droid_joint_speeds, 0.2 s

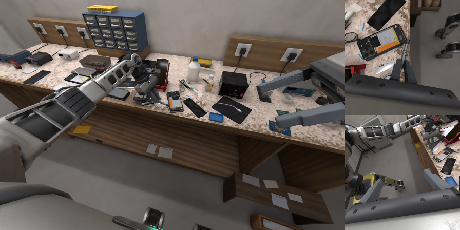R joints 47 48 -19 119 -65 89 -21, 350 -120 336, -8 81 -58, 99 -1 -15, 110. L joints 58 27 -43 48 -106 87 -96, 577 230 63, 2 -44 -90, -97 22 -12, 11. Torso joints 417. Camera 116 21 508, 64 18 -75, 27 -96 0

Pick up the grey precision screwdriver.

[-0.07, -0.02, -0.13, 0.06, -0.17, -0.19, 0.35, 0.07, -0.35, 0.23, 0.21, 0.68, 0.26, -0.01, 0.32, 1.00, 0.000]
